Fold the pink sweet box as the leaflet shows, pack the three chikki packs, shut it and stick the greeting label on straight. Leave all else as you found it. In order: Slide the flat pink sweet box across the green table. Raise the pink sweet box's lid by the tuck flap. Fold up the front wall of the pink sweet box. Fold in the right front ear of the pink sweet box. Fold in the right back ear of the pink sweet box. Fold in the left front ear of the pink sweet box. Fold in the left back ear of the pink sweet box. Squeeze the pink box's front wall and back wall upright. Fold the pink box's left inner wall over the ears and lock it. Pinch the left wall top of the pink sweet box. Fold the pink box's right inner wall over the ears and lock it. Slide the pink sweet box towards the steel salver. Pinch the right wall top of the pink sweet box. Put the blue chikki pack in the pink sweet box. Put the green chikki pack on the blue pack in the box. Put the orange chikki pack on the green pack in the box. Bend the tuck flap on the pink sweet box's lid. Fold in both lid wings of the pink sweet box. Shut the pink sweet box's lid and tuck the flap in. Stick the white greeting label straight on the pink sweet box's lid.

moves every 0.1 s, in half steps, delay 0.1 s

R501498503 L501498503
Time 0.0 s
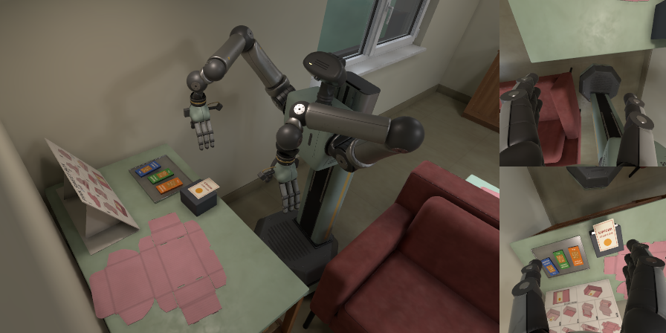C541 R461687512500600500548500412126t500425645i523574647m500574647r477574647e499612578 L537691437499600500452499588126t500576645i523426647m500426647r477426647e612615424

R501496503 L501496503
R501488503e499492497 L501488503e496490500
R502478501e497480497 L502478501e496478498
R502468501e497470497 L503468503e496468498
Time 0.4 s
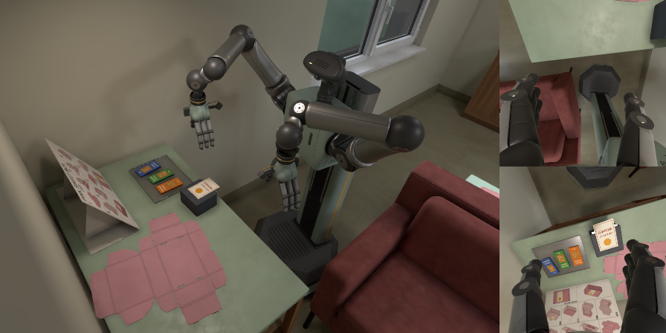C541 R461686512500600500548500412126t500425645i523574647m500574647r477574647e499611578 L537689437500600501452499588126t500576645i523426647m500426647r477426647e612614425

R503462503e499464497 L503460503e496462500
R503452503e502460496 L501452503e497458503
R501446503e505456493 L502446501e496454505
R501452503e502456494 L502450501e497456503
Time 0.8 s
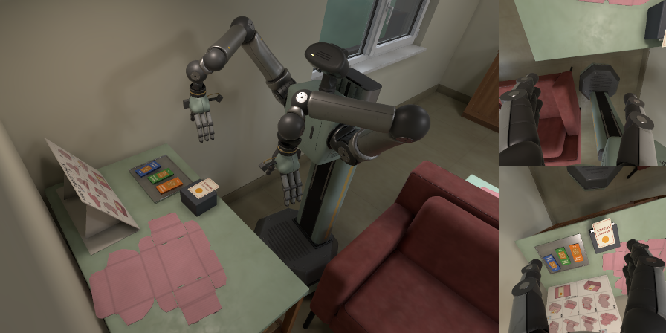C541 R461676512500600500548500412126t500425645i523574647m500574647r477574647e499603578 L537680437500600501452499588126t500576645i523426647m500426647r477426647e612606425

R501460503e498460495 L501458503e496458500
R502456501e498460495 L501458503e496458500
R502454501e500458496 L501454503e496456500
R503458503e497460497 L501458503e496458500
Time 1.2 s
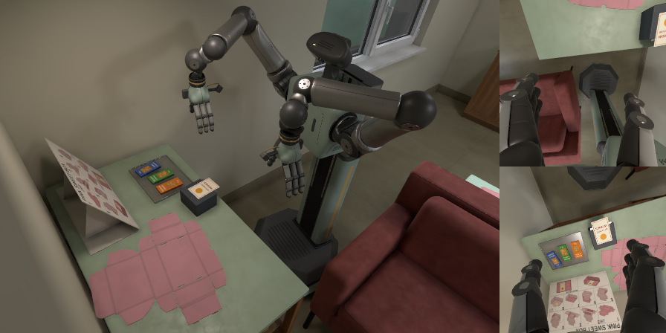C541 R461667512500600500548500412126t500425645i523574647m500574647r477574647e500593578 L537670437500600501452499588126t500576645i523426647m500426647r477426647e613596425

R503458503e499460497 L501458503e496458500
R501460503e497462497 L501460503e496460500
R501456503e500460496 L501456503e496458500
R501460503e497462497 L502458501e496460500
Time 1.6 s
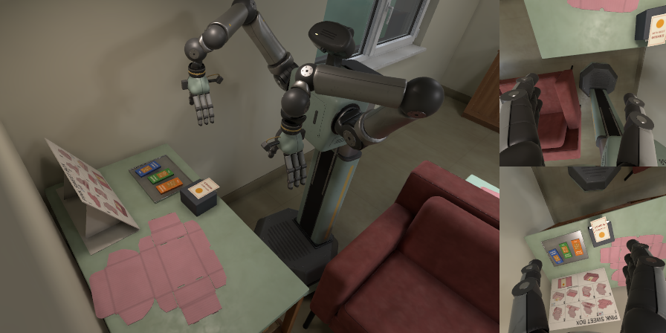C541 R461658512500600500548500412126t500425645i523574647m500574647r477574647e500584578 L537661437499600501452499588126t500576645i523426647m500426647r477426647e613587425

R501458503e500460496 L502458501e496458500
R501456503e500460496 L501456503e496458500
R504456502e500460496 L503456503e496458500
R504458502e498460495 L503458503e496460500
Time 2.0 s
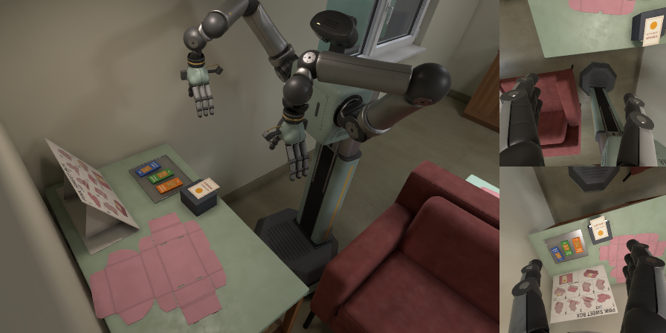C541 R461649512500600500548500412126t500425645i523574647m500574647r477574647e500575578 L537652437499600501452499588126t500576645i523426647m500426647r477426647e613578425

R501460503e497462497 L501460503e494460498
R501460503e497460497 L501458503e494458499
R501458503e497460497 L501458503e496458500
R501456503e500460496 L501456503e496458500
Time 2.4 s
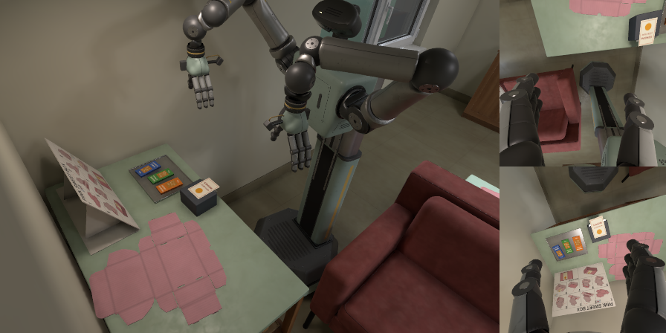C541 R461640512500600500548500412126t500425645i523574647m500574647r477574647e500567578 L537643437500600501452499588126t500576645i523426647m500426647r477426647e612569425

R503458503e500460496 L501458503e496458500
R503464503e496462498 L501462503e494460498
R501474503e492468499 L503472503e494466493
R501484503e493482497 L503484503e495480496
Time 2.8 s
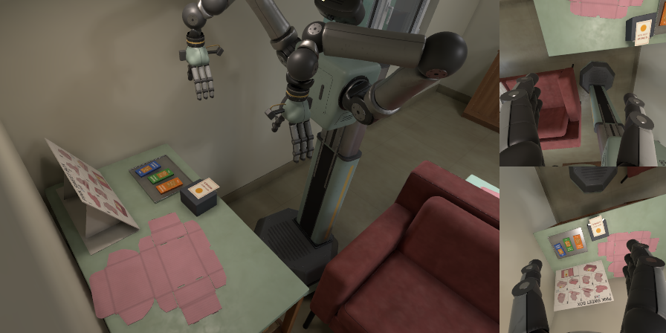C541 R461632512500600500548500412126t500425645i523574647m500574647r477574647e500558578 L537635437499600501452499588126t500576645i523426647m500426647r477426647e612560425

hold
L502498501
hold
hold
